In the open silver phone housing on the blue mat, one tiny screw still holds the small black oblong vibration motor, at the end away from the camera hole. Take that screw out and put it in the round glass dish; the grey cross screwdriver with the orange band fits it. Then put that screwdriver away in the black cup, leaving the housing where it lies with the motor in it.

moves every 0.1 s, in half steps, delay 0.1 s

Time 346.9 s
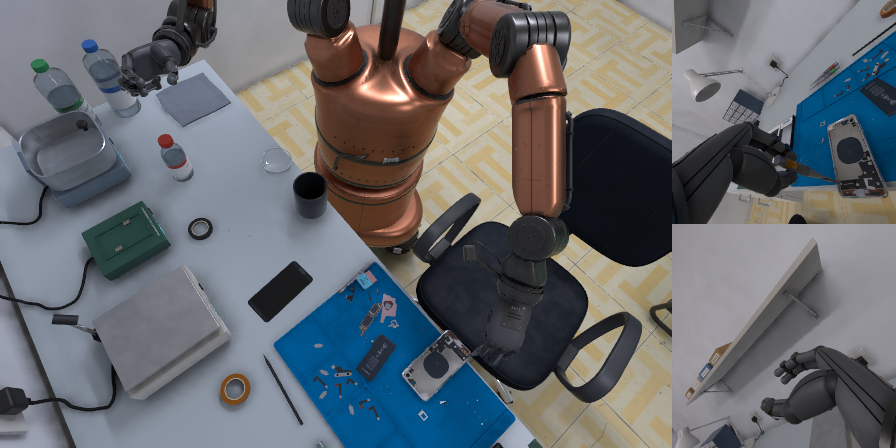C562 R438601362549484414413487453030t513518605i520560605m505560605r491534555e464564463 L571668280501598481528518594005t507470602i518453605m505451606r492474562e579598382

L498502500500472500500
L496502499500474500500
L498502498500474498500
L498502500500474498500
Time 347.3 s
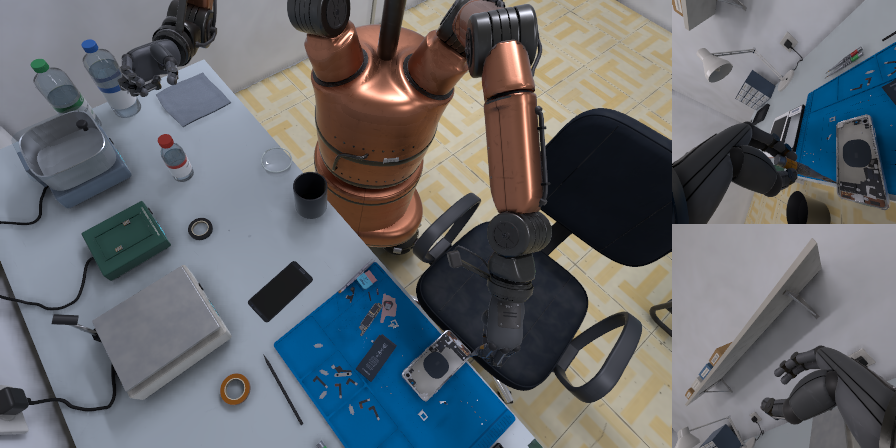C562 R438601362549484414413487453030t513518605i520560605m505560605r491534555e464564463 L571668280505598481508518598005t507470602i518453605m505451606r492474562e568598383

L496500499500474500500
L496502499502474500500
L498502500502474500500
L498502500500474500500
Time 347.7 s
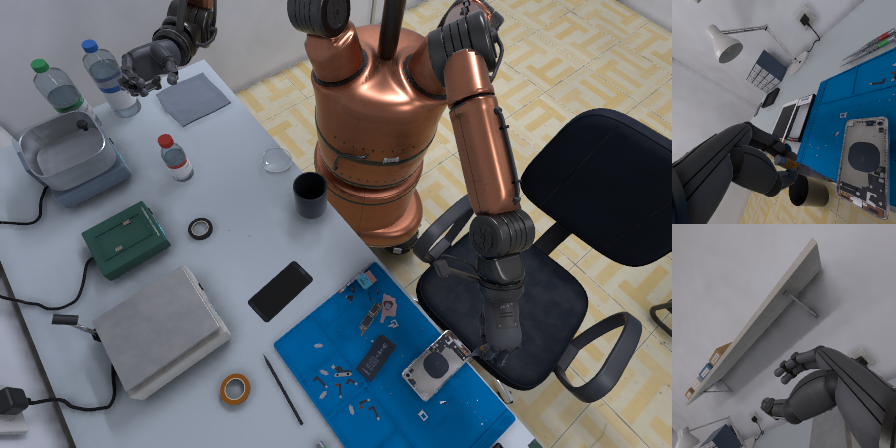C562 R438601362549484414413487453030t513518605i520560605m505560605r491534555e464564463 L571668280508598483488518598005t507470602i518453605m505451606r492474562e555603384

L498502500500472500500
L496502499500470498500
L498502500500470498500
L498502500500470500500
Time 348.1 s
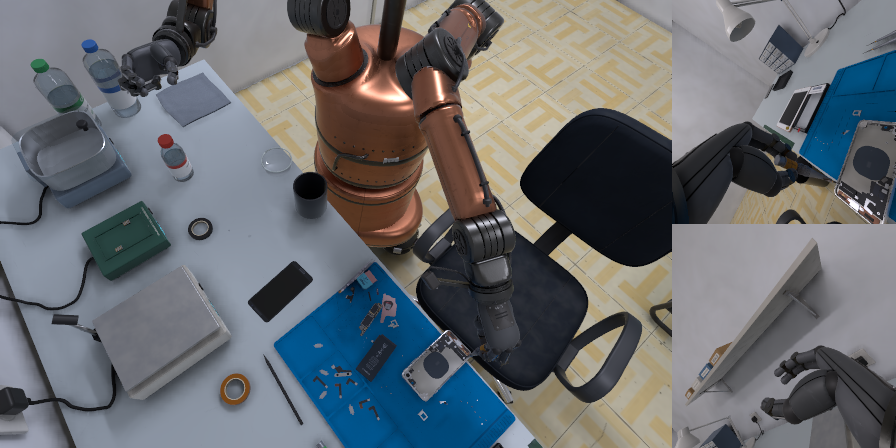C562 R438601362549484414413487453030t513518605i520560605m505560605r491534555e464564463 L571668280512598485467518593005t507470602i518453605m505451606r492474562e545612385

L500502500500468500500
L500502500500464500500
L500502500500462500500
L500502498500462500500
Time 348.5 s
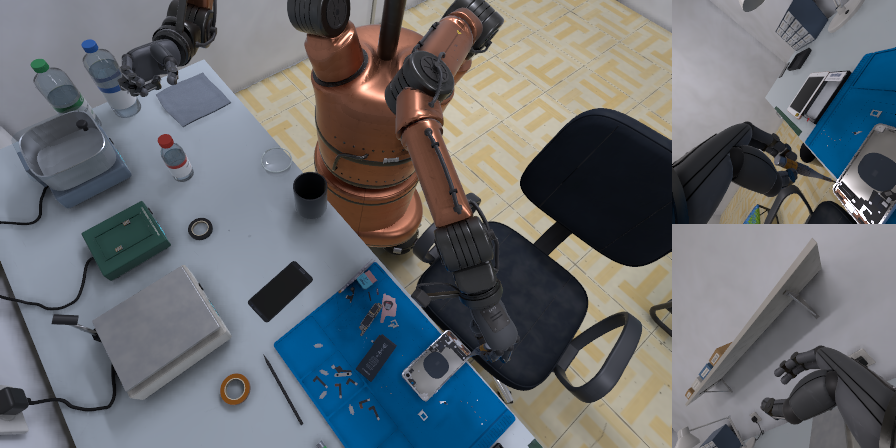C562 R438601362549484414413487453030t513518605i520560605m505560605r491534555e464564463 L571668280515598488445518582005t507470602i518453605m505451606r492474562e541622384

L502502500500458500500
L503502507493456503500
L504502511487458503500
L500502508491474502500
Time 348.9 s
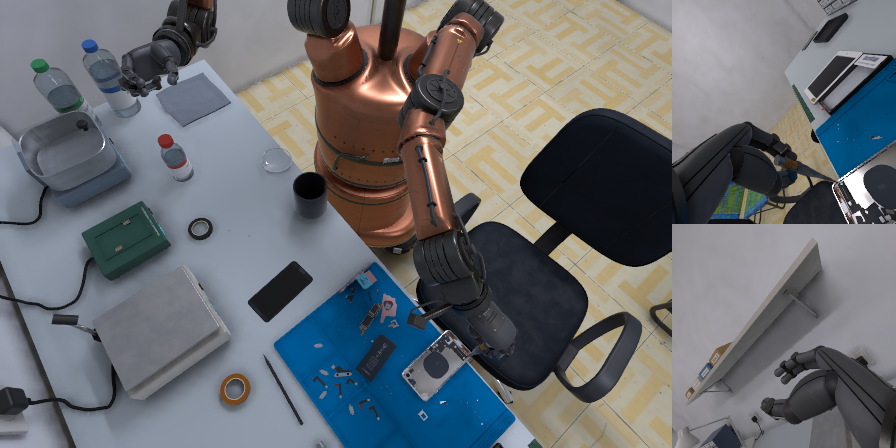C562 R438601362549485414413487453030t513518605i520560605m505560605r491534555e464564463 L571668281518598490423520560005t507470602i518453605m505451606r492474562e548629379

hold
hold
L502502500500500500500
hold
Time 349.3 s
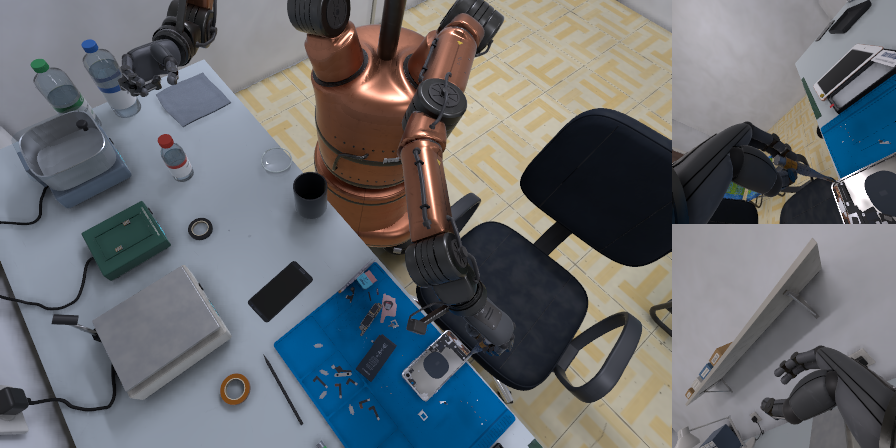C562 R438601362549484414413487453030t513518605i520560605m505560605r491534555e464564463 L571668281519598489418522553005t507470602i518453605m505451606r492474562e550631378

hold
L500496498
L498492498502506502500
L499492494506526501500
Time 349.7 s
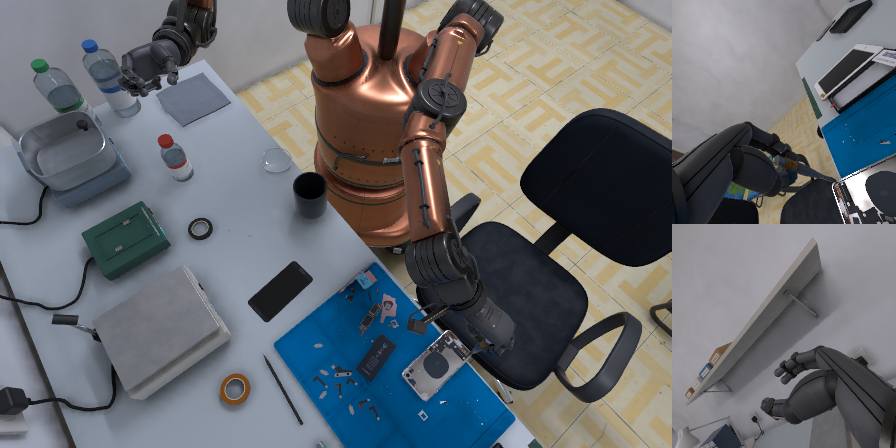C562 R438601362549484414413487453030t513518605i520560605m505560605r491534555e464564463 L571668281519598489418522553006t507470602i518453605m505451606r492474562e550631378

L498494491509550498500e453474526
L497496493509562496500
L501496496504570499500
L502498500502574500500
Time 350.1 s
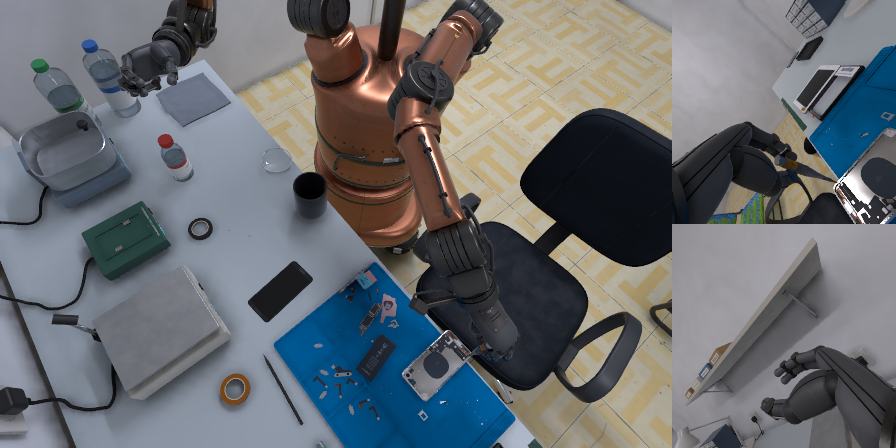C562 R437601362549484414413487453030t513518605i520560605m505560605r491534555e464564463 L571667280516598489444518581006t507470602i518453605m505451606r492474562e543625382

L503500505500574498500
L501502504500572498500
L503500503500572500500
L504496501500572500500
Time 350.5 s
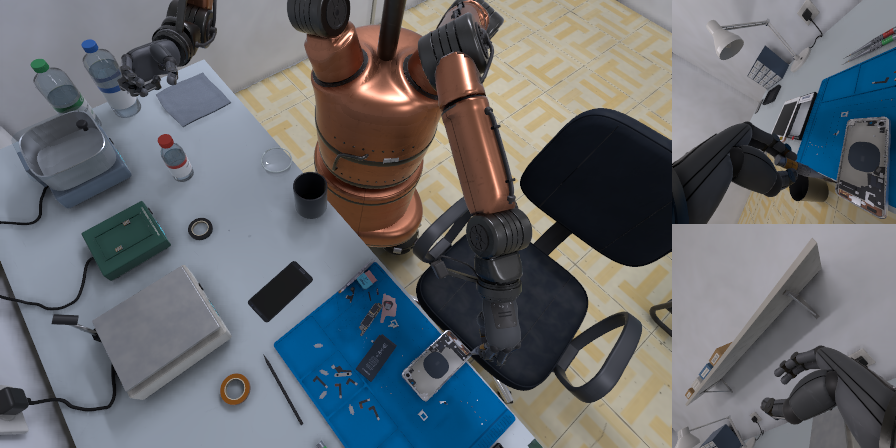C562 R437601362549484414413487453030t513518605i520560605m505560605r491534555e464564463 L571668280508598483494517598006t507470602i518453605m505451606r492474562e552604385

L504494501498574500500e637480484
L502494498500580502500
L502496498500588502500
L508498502496588499500
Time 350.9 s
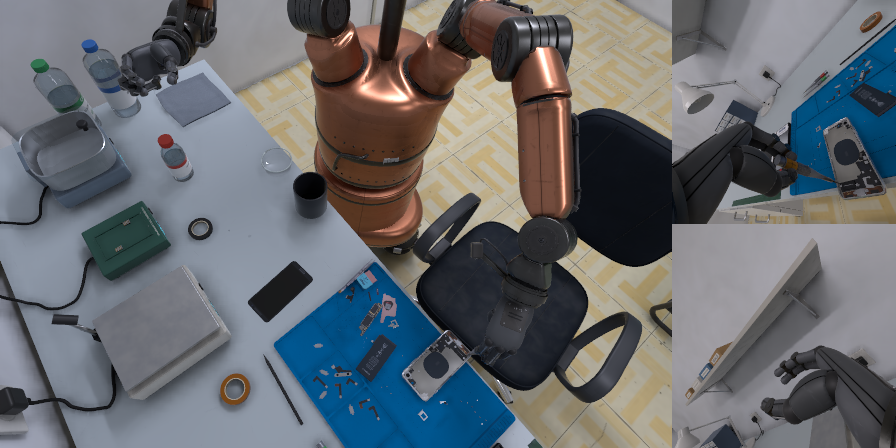C562 R437601362549484414413487453030t513518605i520560605m505560605r491534555e464564463 L570667280497598481548518586006t507470602i518453605m505451606r492474562e580599381

L510502510492582500500
L510502512492570500500
L506502510494540499500
L503504505
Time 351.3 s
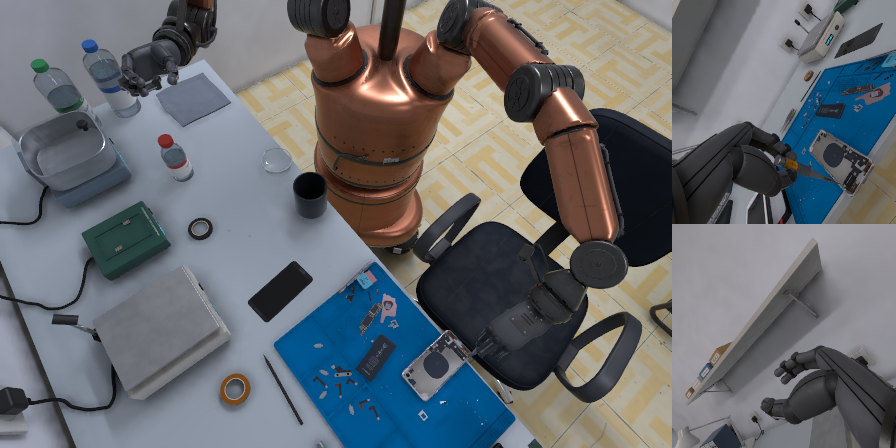C562 R438601362549485414413487453030t513518605i520560605m505560605r491534555e464564463 L571667282487597480586521547006t507470602i518453605m505451606r492474562e592615375

hold
hold
hold
hold
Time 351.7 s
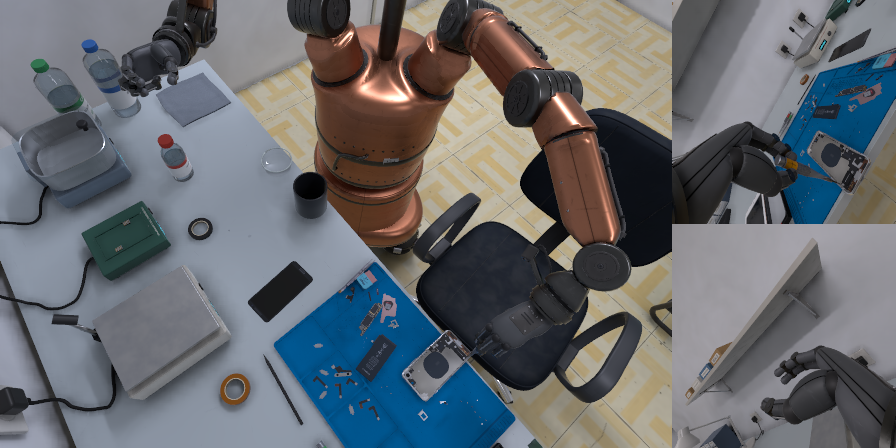C562 R438601362549485414413487453030t513518605i520560605m505560605r491534555e464564463 L571667282487597480587521546006t507470602i518453605m505451606r492474562e593618375

L500502502
L500504500
L500504500
hold
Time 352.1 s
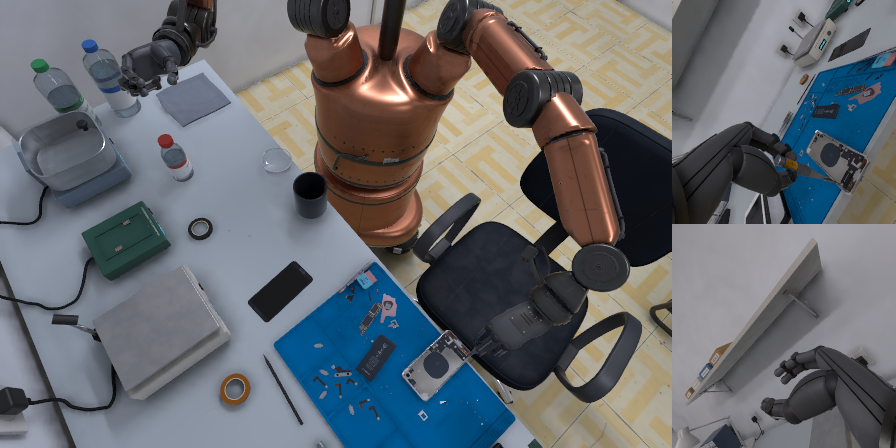C562 R438601362549484414413487453030t513518605i520560605m505560605r491534555e464564463 L571668282487597480586521546006t507470602i518453605m505451606r492474562e593618375

L500502500
L500504500
hold
hold
hold
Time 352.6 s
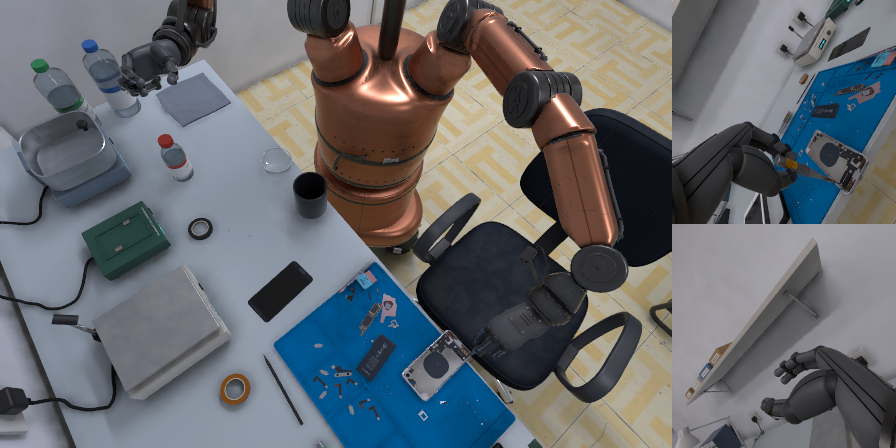C562 R438601362549484414413487453030t513518605i520560605m505560605r491534555e464564463 L571668282487597480586521546005t507470602i518453605m505451606r492474562e593618374

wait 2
L499502494506482501500
L498502489512462501500
L495500493510454500500
L497502497504456501500
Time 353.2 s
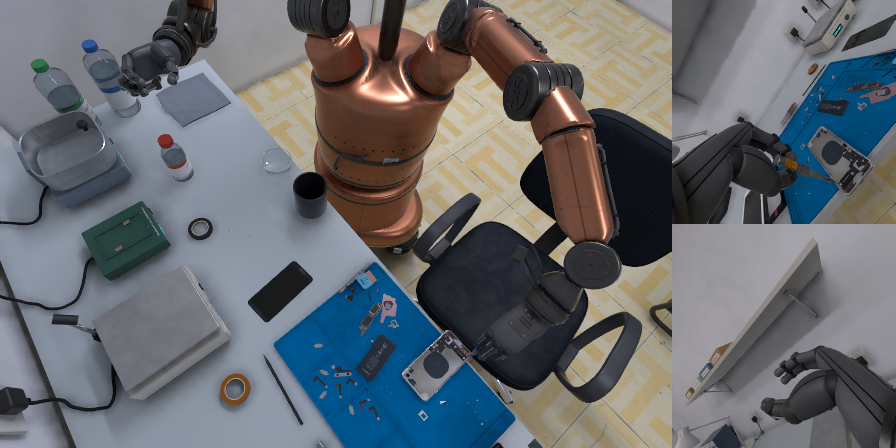C562 R438601362549484414413487453030t513518605i520560605m505560605r491534555e464564463 L571668281490598483577519561005t507470602i518453605m505451606r492474562e591615375

L500502500500458500500
L500502500500460500500
L498502500500464500500e466466513
L498502500500466498500
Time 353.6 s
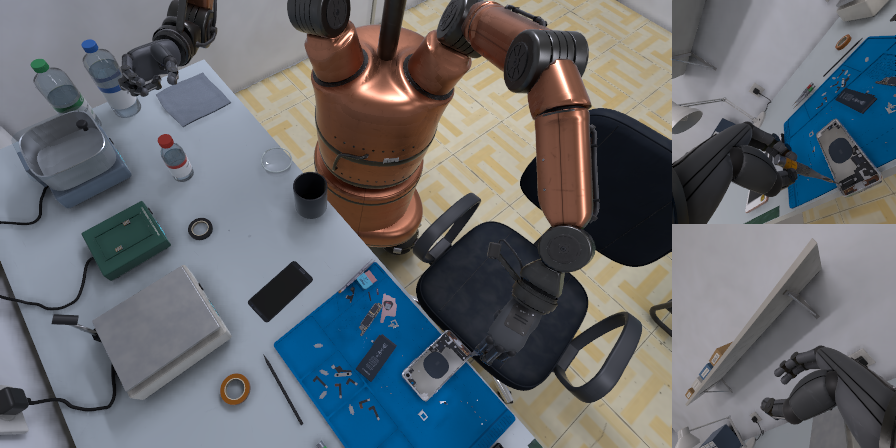C562 R438601362549484414413487453030t513518605i520560605m505560605r491534555e464564463 L571668280495598481554519582005t507470602i518453605m505451606r492474562e588603379

L498502500500466498500
L498502500500468500500
L498502500500470500500
L498502500500472500500
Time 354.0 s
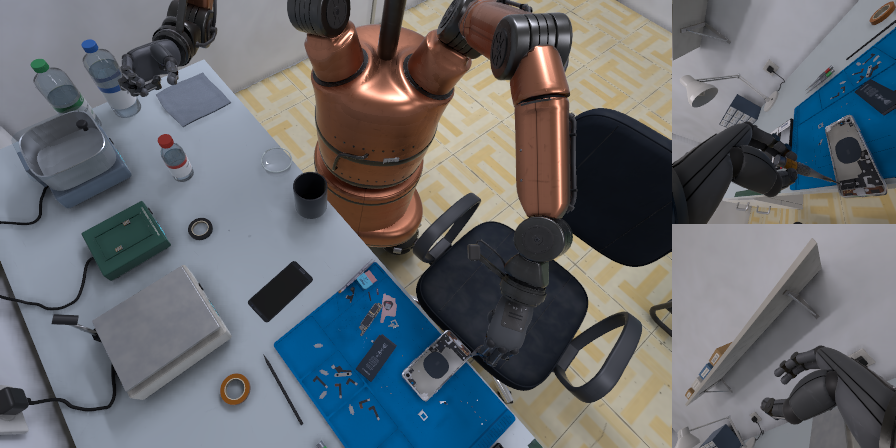C562 R438601362549484414413487453030t513518605i520560605m505560605r491534555e464563462 L571668280500598481533518593005t507470602i518453605m505451606r492474562e580598382

L496502499500472500500
L498502500500472500500
L498502500500474500500
L498502500500474500500
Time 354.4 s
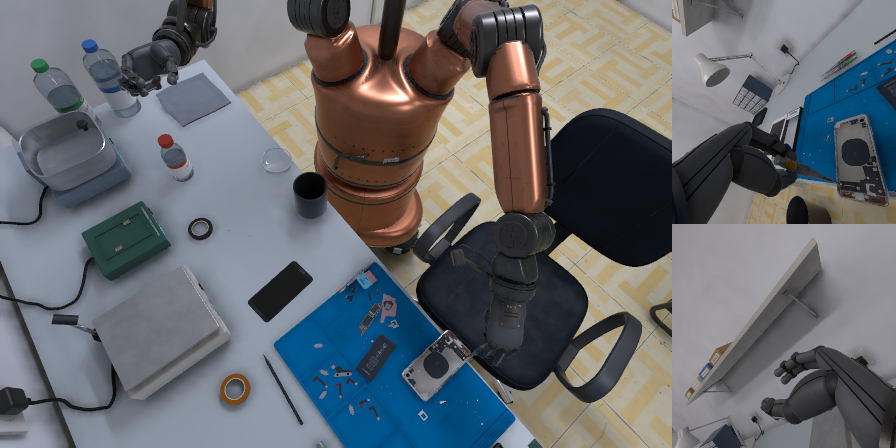C562 R438601362549484414413487453030t513518605i520560605m505560605r491534555e464563462 L571668280504598481513519597005t507470602i518453605m505451606r492474562e570597383

L497502497502474498500
L496502499502474498500
L496502499500474500500
L498502500500474500500
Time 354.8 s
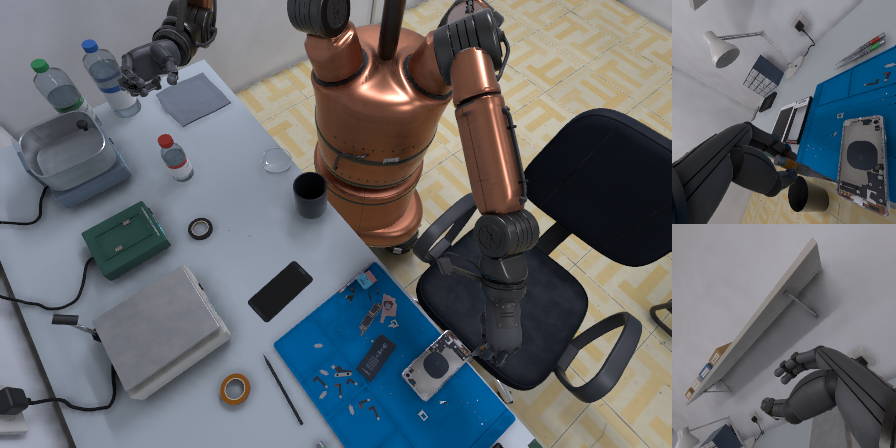C562 R437601362549484414413487453030t513518605i520560605m505560605r491534555e464563463 L571668280508598483493518598005t507470602i518453605m505451606r492474562e557601384

L496502499500472500500
L496502499500472500500
L496502499500472500500
L498502500500470498500
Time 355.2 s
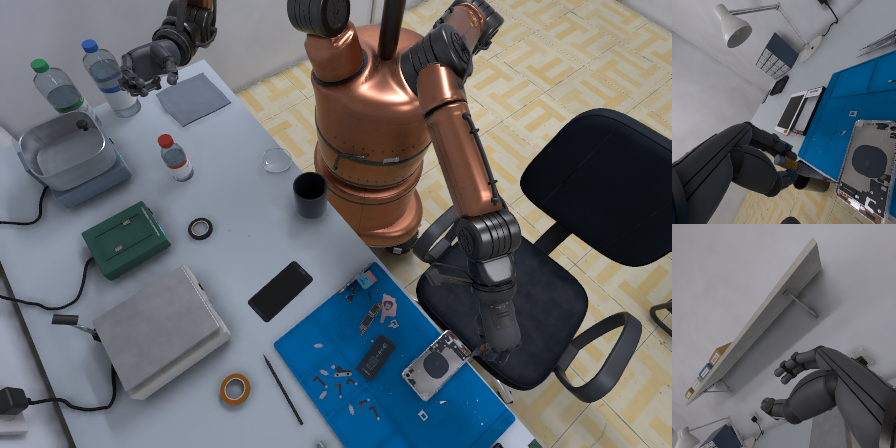C562 R437601362549484414413487453030t513518605i520560605m505560605r491534555e464563463 L571668280511598484473518594005t507470602i518453605m505451606r492474562e546609385

L496502499502468498500
L496502499502468500500
L500502500500466500500
L500502500500462500500
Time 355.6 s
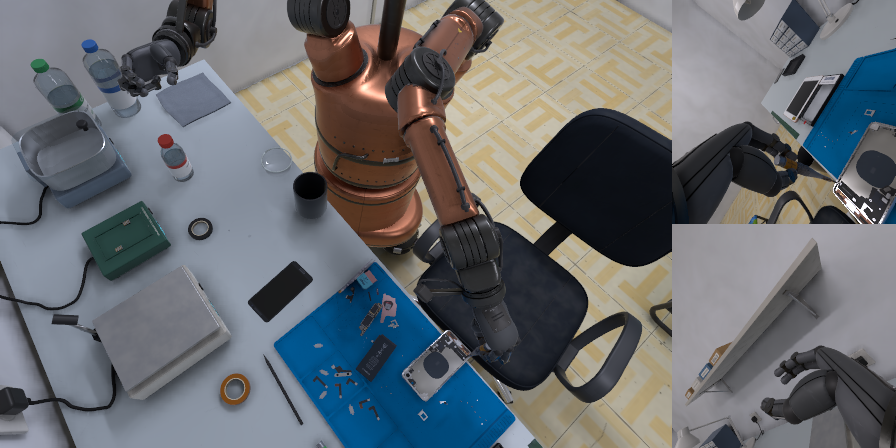C562 R438601362549484414413487453030t513518605i520560605m505560605r491534555e464563463 L571668280514598488451518586005t507470602i518453605m505451606r492474562e541620384

L500502498500460500500
L500502500498460500500
L503502507492456500500
L504502511489458504500
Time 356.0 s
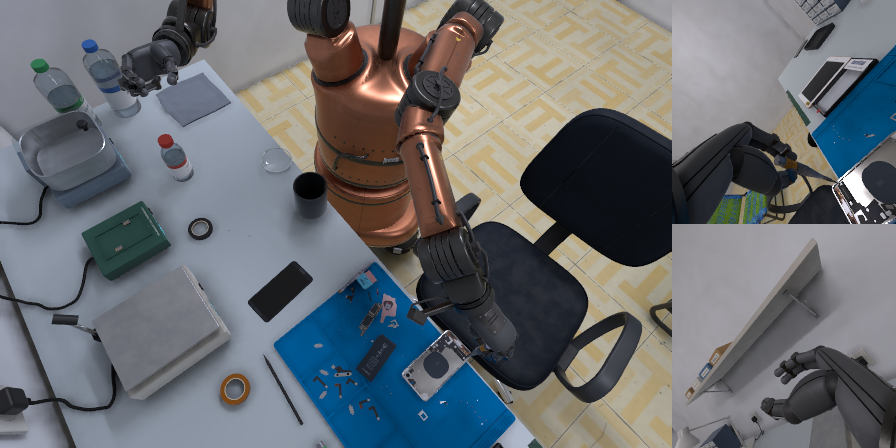C562 R438601362549485414413487453030t513518605i520560605m505560605r491534555e464563463 L571668280518598491428519567005t507470602i518453605m505451606r492474562e546628380

L500502508491474502500
hold
L500502500
hold
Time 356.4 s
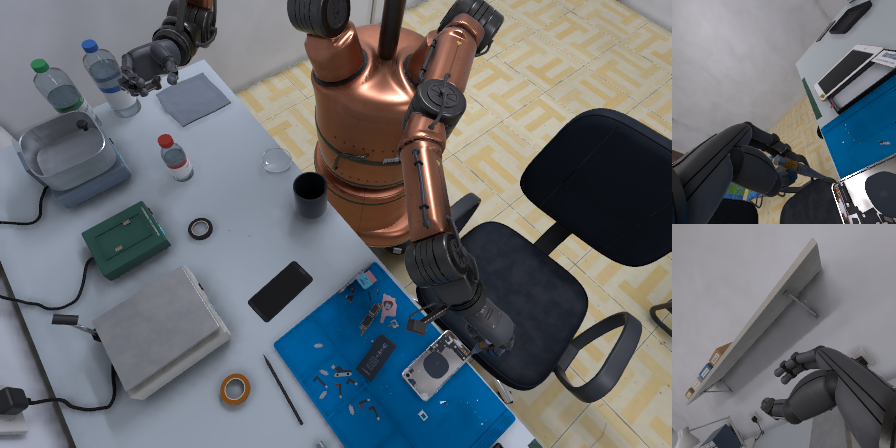C562 R438601362549484414413487453030t513518605i520560605m505560605r491534555e464563462 L571668281519597489418522553005t507470602i518453605m505451606r492474562e550631378

hold
L500498500
L500492498502504502500
L499492494506526501500
L498494491509548498500
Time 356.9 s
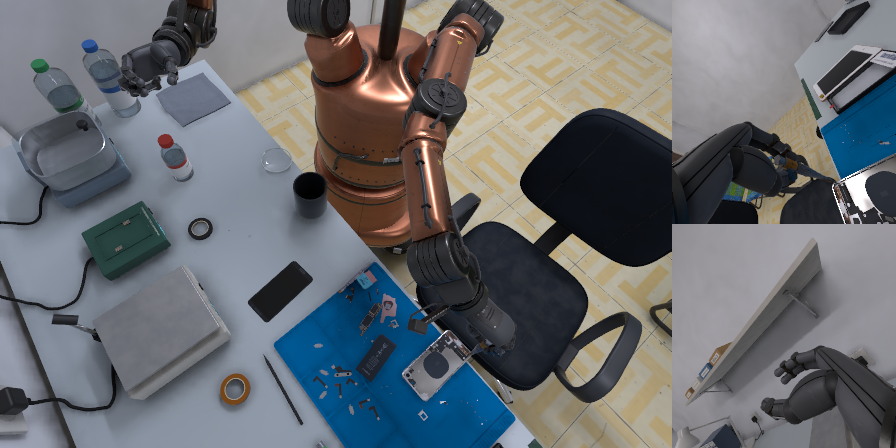C562 R438601362549485414413487453030t513518605i520560605m505560605r491534555e464563462 L571667281518598489420521556006t507470602i518453605m505451606r492474562e550631378

L497496495509560496500e455464529
L498498498506568499500
L502498500502574500500
L503498503500576500500
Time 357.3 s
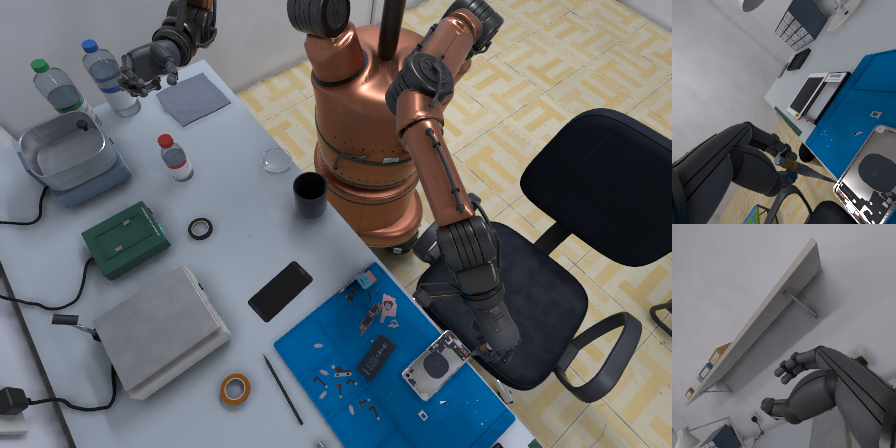C562 R437601362549484414413487453030t513518605i520560605m505560605r491534555e464564463 L571667280513598488454517587006t507470602i518453605m505451606r492474562e542622383

L503500505500574498500
L503500503500574498500
L502498502500574500500
L502494500498576502500
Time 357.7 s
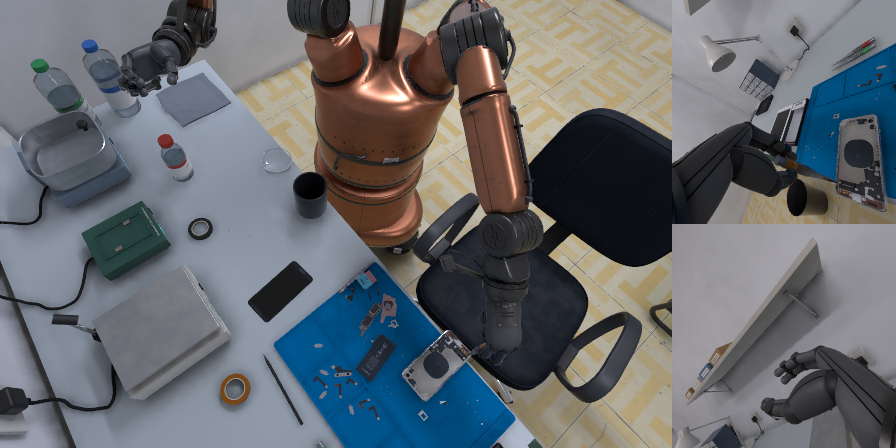C562 R438601362549484414413487453030t513518605i520560605m505560605r491534555e464564463 L571668280505598483507517598006t507470602i518453605m505451606r492474562e559601384

L504494499498582502500e618516477
L507494497498588500500
L505498503496588499500
L508502510492582500500
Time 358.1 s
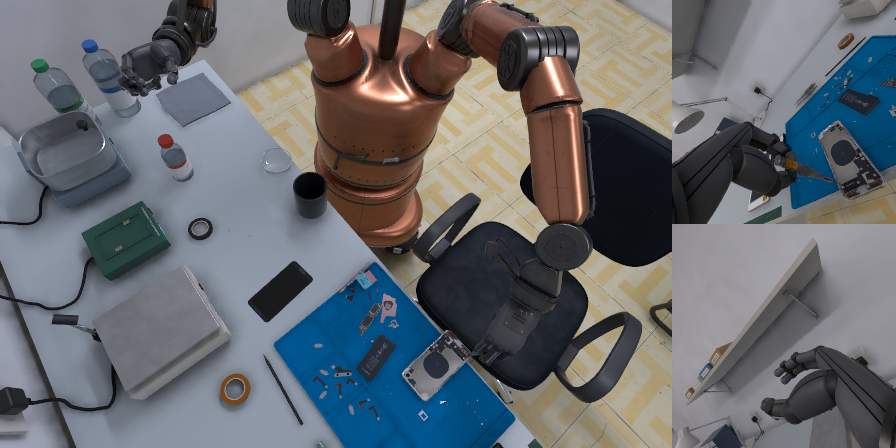C562 R438601362549484414413487453030t513518605i520560605m505560605r491534555e464563463 L570667280494598481562518576006t507470602i518453605m505451606r492474562e584602380

L510502512492566500500
L508504508496538499500
hold
hold
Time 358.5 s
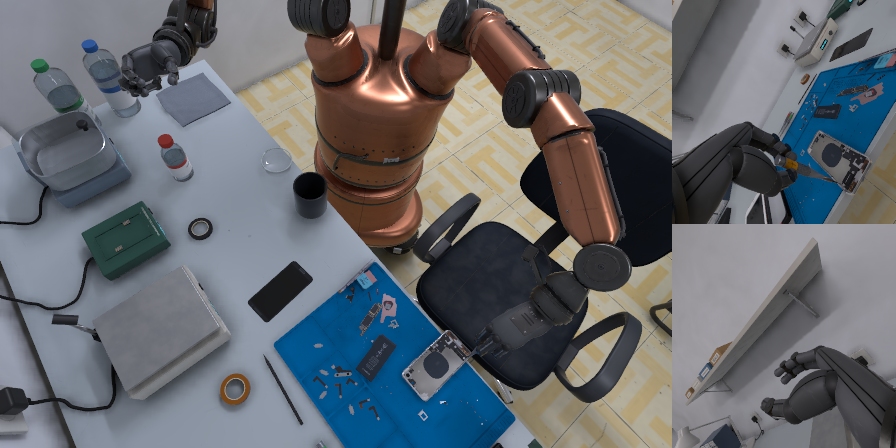C562 R438601362549485414413487453030t513518605i520560605m505560605r491534555e464563462 L571667282487597480587521546006t507470602i518453605m505451606r492474562e592618374

L500500502
hold
hold
L500502500
hold
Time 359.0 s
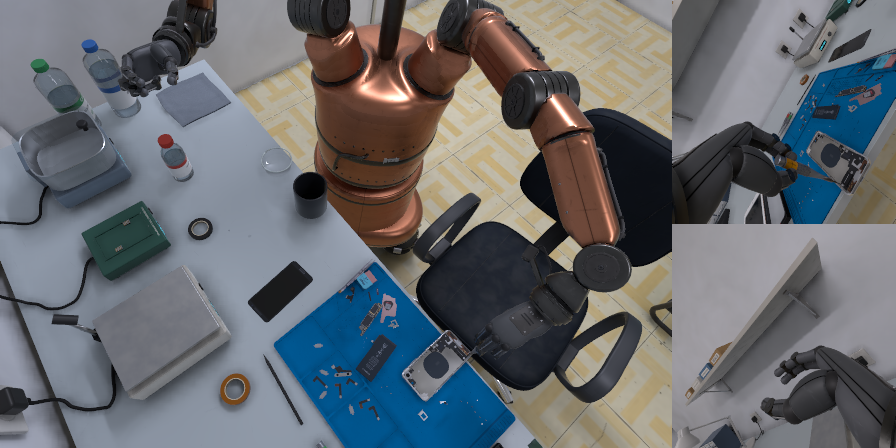C562 R438601362549484414413487453030t513518605i520560605m505560605r491534555e464563462 L571667282487597481586521546006t507470602i518453605m505451606r492474562e592618374

L500502500
hold
L500504500
hold
L500504500
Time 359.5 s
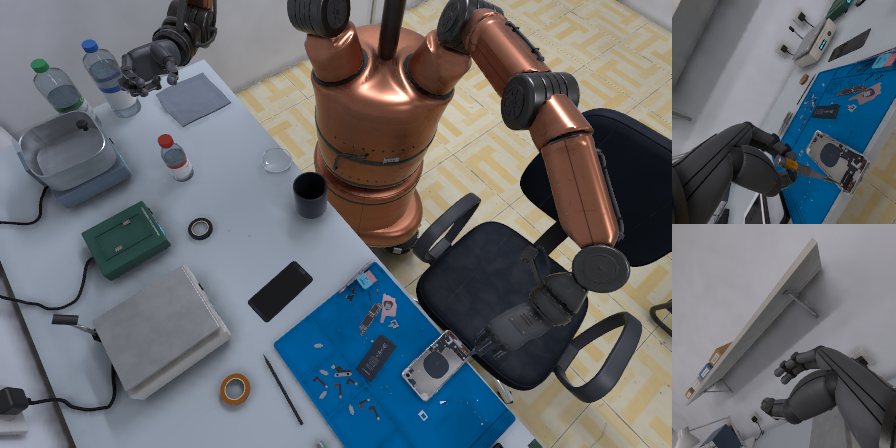C562 R438601362549484414413487453030t513518605i520560605m505560605r491534555e464563462 L571668282487597481586521546006t507470602i518453605m505451606r492474562e592619374

hold
hold
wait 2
L502496500
L502494500
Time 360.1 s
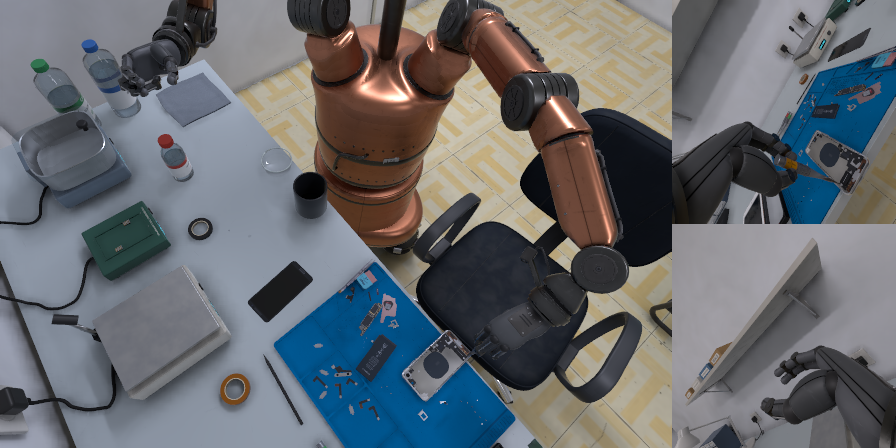C562 R438601362549484414413487453030t513518605i520560605m505560605r491534555e464563462 L571668282487597481586521546005t507470602i518453605m505451606r492474562e592619374

hold
hold
hold
L500500502
L500502502
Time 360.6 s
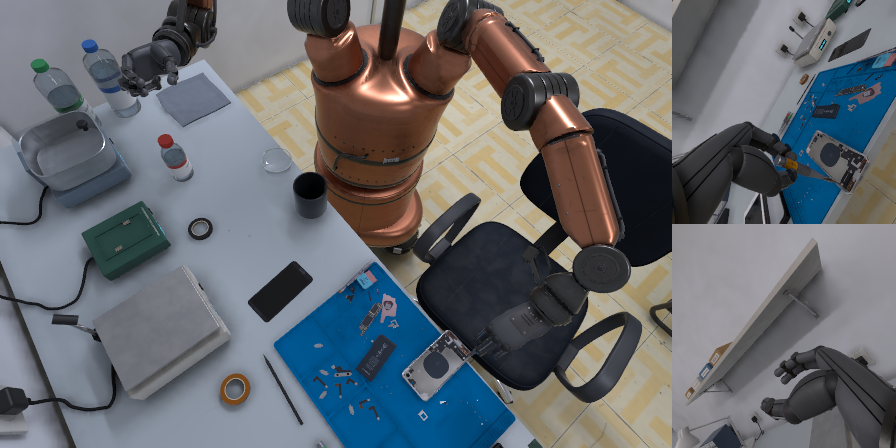C562 R438601362549484414413487453030t513518605i520560605m505560605r491534555e464563462 L571668282487597481586521546006t507470602i518453605m505451606r492474562e592619374

L500504500
hold
L500502500
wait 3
L500496500
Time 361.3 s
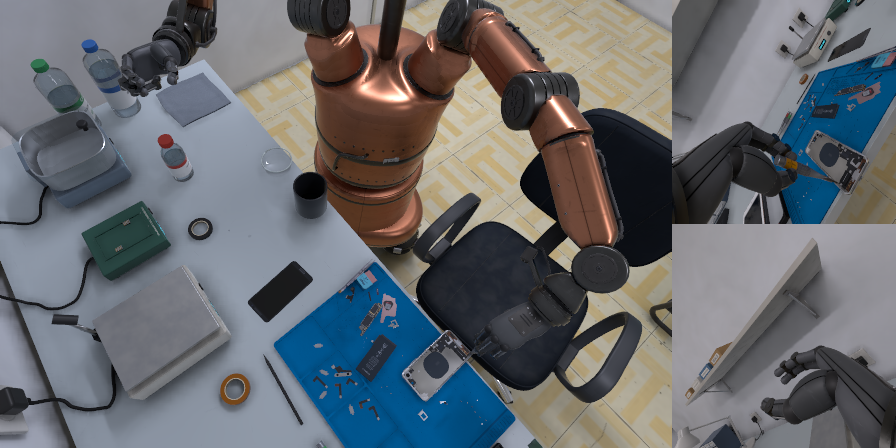C562 R438601362549484414413487453030t513518605i520560605m505560605r491534555e464563462 L571668282487597480586521546005t507470602i518453605m505451606r492474562e592619374

L500494500
hold
L500498500
hold
L500500500
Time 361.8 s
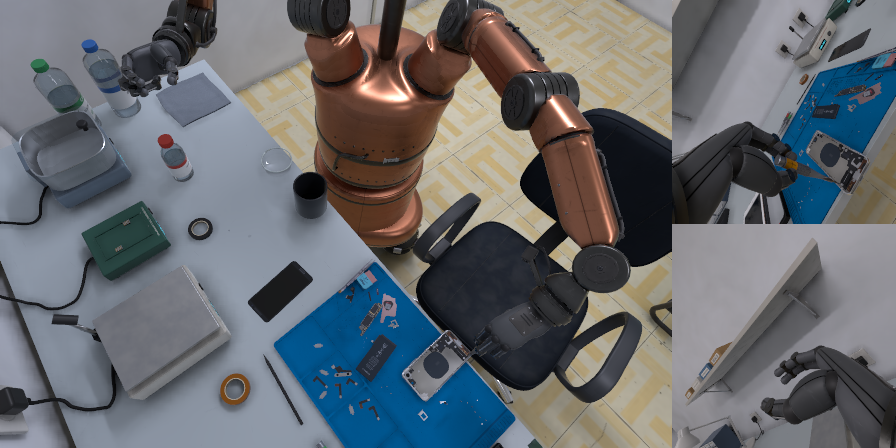C562 R438601362549484414413487453030t513518605i520560605m505560605r491534555e464563462 L571668282487597481586521546006t507470602i518453605m505451606r492474562e592619374

L500502500
L500504500
hold
hold
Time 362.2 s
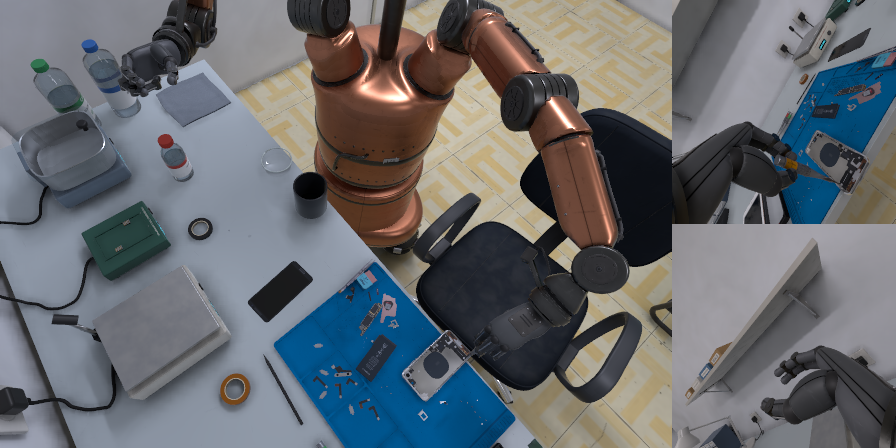C562 R438601362549484414413487453030t513518605i520560605m505560605r491534555e464563462 L571668282487597481586521546006t507470602i518453605m505451606r492474562e592619374

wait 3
L499502496506480501500
L498500489510462500500
L497500493508456500500
L497502497504456501500
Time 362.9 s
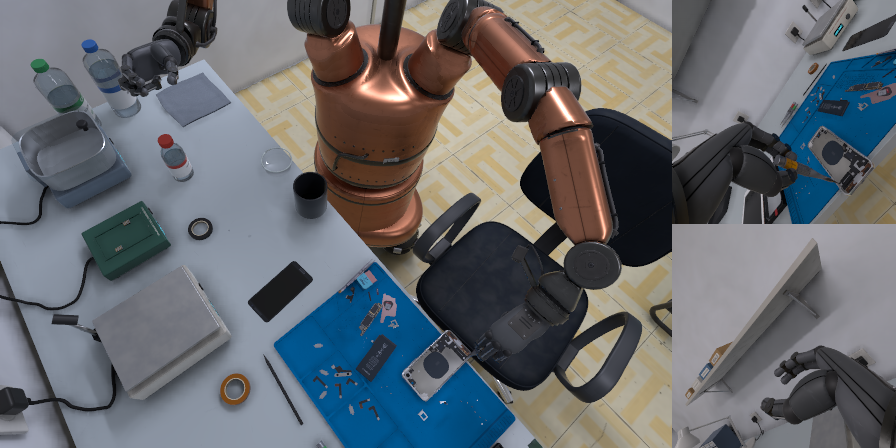C562 R438601362549484414413487453030t513518605i520560605m505560605r491534555e464563462 L571668280490598483577519561005t507470602i518453605m505451606r492474562e590615375

L498500500500458500500
L500500500500462500500
L500500500500476500500
hold
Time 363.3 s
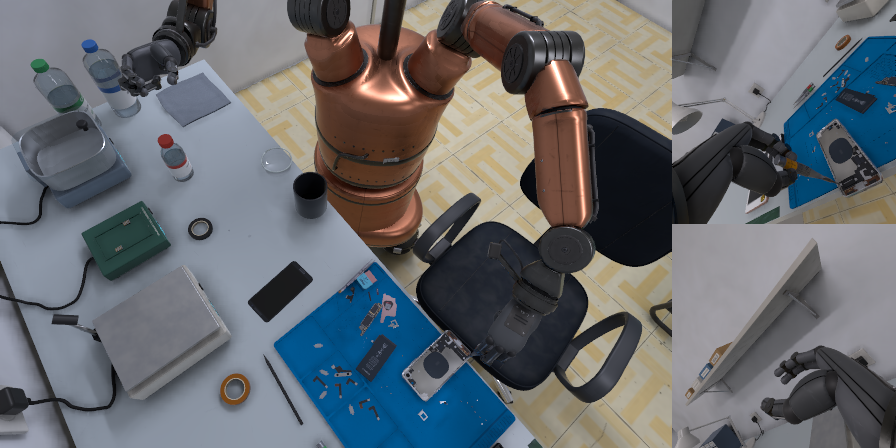C562 R438601362549484414413487453030t513518605i520560605m505560605r491534555e464563462 L571668280495598482555518581005t507470602i518453605m505451606r492474562e586603379

hold
L500500500500488500500
L498500500500474500500
L496500499500470500500
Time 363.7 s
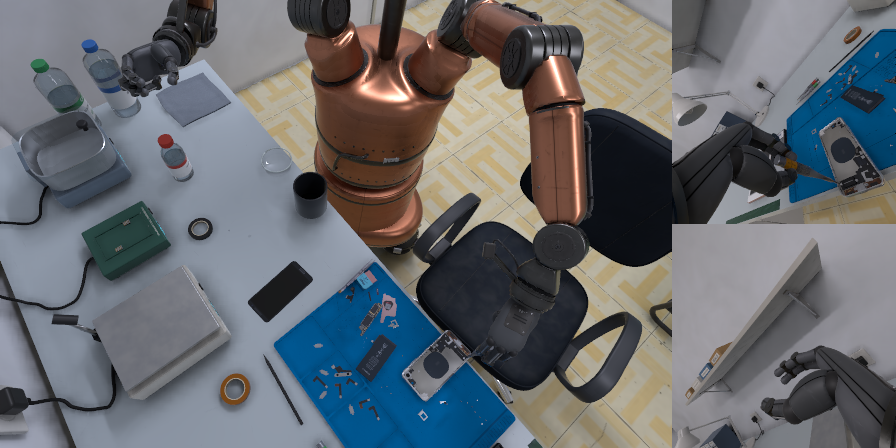C562 R438601362549484414413487453030t513518605i520560605m505560605r491534555e464563462 L571668280496598481549518585005t507470602i518453605m505451606r492474562e585601380

L498500500500470498500
L500500500500472498500
L498500500500472500500
L498500500500472500500
